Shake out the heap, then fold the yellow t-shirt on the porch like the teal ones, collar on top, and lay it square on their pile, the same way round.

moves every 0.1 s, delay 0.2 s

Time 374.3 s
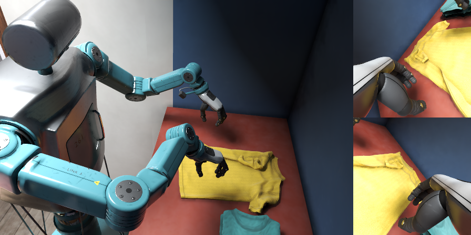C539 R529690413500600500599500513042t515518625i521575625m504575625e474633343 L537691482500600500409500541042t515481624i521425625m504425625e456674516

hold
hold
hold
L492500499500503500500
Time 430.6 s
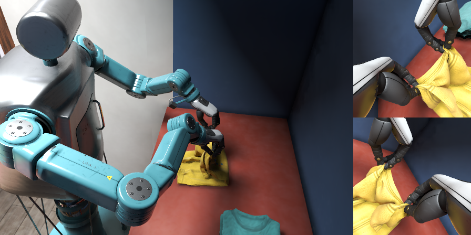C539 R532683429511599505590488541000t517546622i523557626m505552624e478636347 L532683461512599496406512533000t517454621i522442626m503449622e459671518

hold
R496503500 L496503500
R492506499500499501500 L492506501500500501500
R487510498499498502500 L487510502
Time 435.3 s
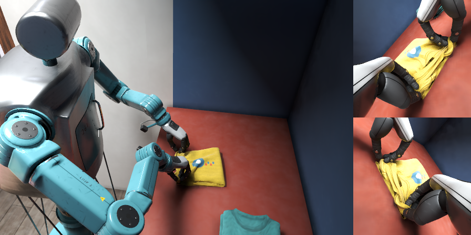C539 R503713426504600503588495548007t515537624i521559625m504558625e468653341 L502713462505600498406505533007t515464624i521442625m504442625e431683526

R497500499t500498500i500505500m500502501 L497500501t500501500i500498500m500499500
R497500499t500494500i500510499m500507500 L497500501t500505500i500494500m500494500
R497500499t500498500i500505500m500502500 L497500501t500502500i500498500m500498500
R497500498t500493500i500508500m500507500 L497500501t500506500i500493500m500493500
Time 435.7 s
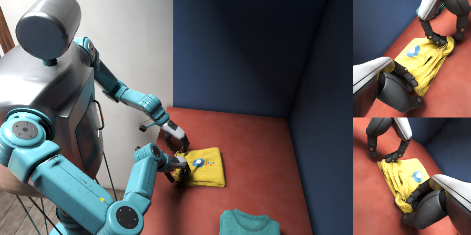C539 R501713425504600503588495548022t515529624i521566625m504564625e468653340 L501713463505600498406505533022t515472624i521435625m504435626e430683527

R497500499i500503501 L497500500t500505500
Ri500501500
Ri500499500
R500500500 L500500500
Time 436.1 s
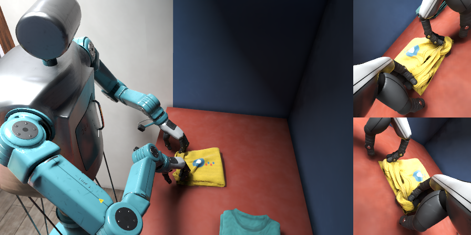C539 R500713425504600503588495548035t515523624i521574625m504571625e467653339 L500713463505600498406505533034t515477624i521429625m504428626e429683527

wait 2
R499498500t501499500m500501500 L499497500
R498494499 L497494500
R497489499t500499500i500501500m500501500 L497489501t500501500i500499500m500499500
R498484500499499500500i500500501 L498485501500500501500i499500500m500500499
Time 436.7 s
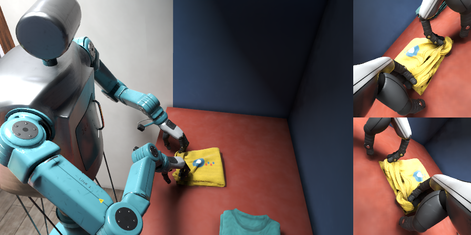C539 R500712425504600503588495548037t515521624i521573625m504572625e467653339 L499712463505600498406505533036t515479624i521428625m504427626e429683527

R501482500499499501500t500499500i500501500m500501500 L501482501t500502500i500499500m500499500
R504482500499499502500 L504482501501500502500t500501500
R508483500499498502500t500499500 L508482501501500503500t500501500i500499500
R510483500499498502500 L511483501501500503500i500499500
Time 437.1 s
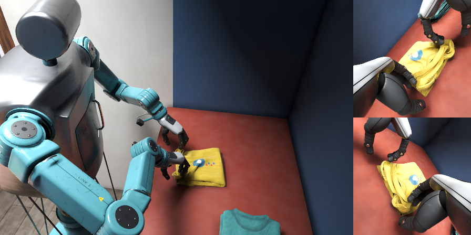C539 R500706425503600502587496549038t515521624i521573625m504573626e469650339 L499706464504600498406504533038t515480624i521427625m504427625e431682528

R512485500499499502500 L511486501
R511489500499499502500 L510489501501500501500
R507494500 L507493501
R503497500 L504497501500500501500
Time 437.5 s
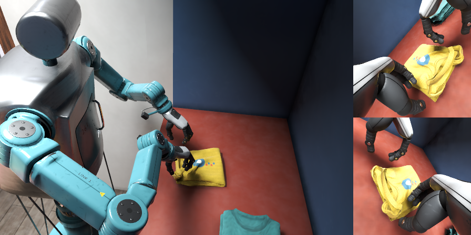C539 R503700424501600501586499551039t515520624i521574625m504574626e471645339 L503700464501600500406501533039t515480624i521426625m504426626e439680526

hold
L500500500
hold
hold
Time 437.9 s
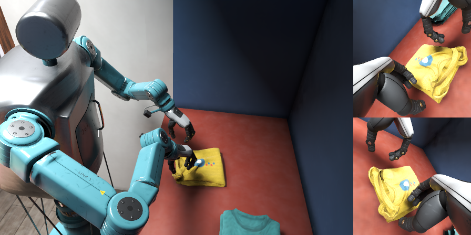C539 R505698424500600500586500551039t515520624i521574625m504574626e472643339 L505698465500600500406500533039t515480624i521426625m504426626e441679525

hold
L501501500
hold
hold
R501501501499500501500 L500501499500500501500
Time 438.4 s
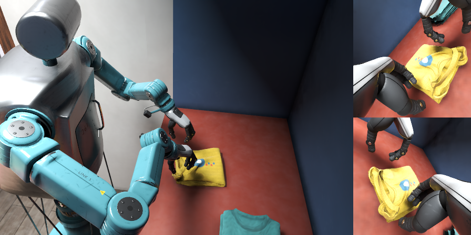C539 R505698424500600500586500551039t515520624i521574625m504574626e472643339 L505698464500600500406500533039t515480624i521426625m504426626e441679525

R503508503497502505500 L502508492502499506500
R505514504495505510500 L503515485504498510500
R505516503494505510500 L503517486504497511500
R503515502495504508500 L502516492503498509500
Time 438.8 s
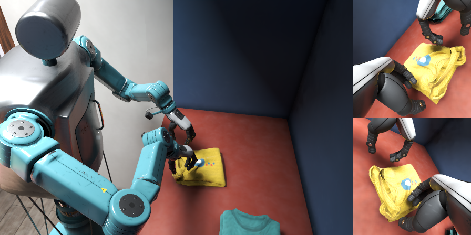C539 R505699425497600498586504550039t515520624i521574625m504574626e473643341 L505700463496600501405496532039t515480624i521426625m504426626e443680523

R500513501 L500514497
R498512500 L498512500
R495508500500500500500 L495508500500500500500
R492505501 L492503500
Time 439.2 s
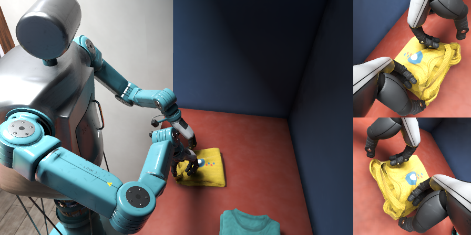C539 R506706426485599492588517544039t515520624i521574625m504574626e475644347 L505707459484599505406483530039t515480624i521426625m504426626e447680516

R490503501 L489501500
R488502500 L487501501
R487501500 L487501501
R488501501 L488501500
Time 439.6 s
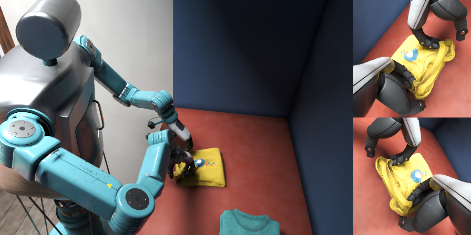C539 R503708426485598492588517544039t515520624i521574625m504574626e475646347 L501709459484599505406483529039t515480624i521426625m504426626e444681517

R488502501 L488502500
R487503500 L488503500
R487504500 L488504500e494501505
R488505501 L489505500e494500505
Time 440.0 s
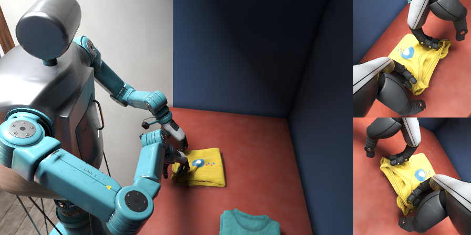C539 R497709426485599492588517544039t515520624i521574625m504574626e474647346 L496709460484599505406483529039t515480624i521426625m504426626e440683519

R489505501 L490506500
R489505501 L490506500
R490505501 L491505500
R491505501 L491504500
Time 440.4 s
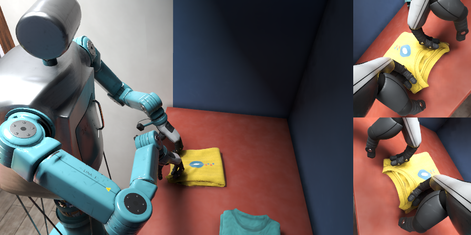C539 R492711426485599492588517544039t515520624i521574625m504574626e473649346 L491711459484599505406483529039t515480624i521426625m504426626e437683521

R491504501 L491503500
R492503500 L492503500
R495501500 L495502500
hold
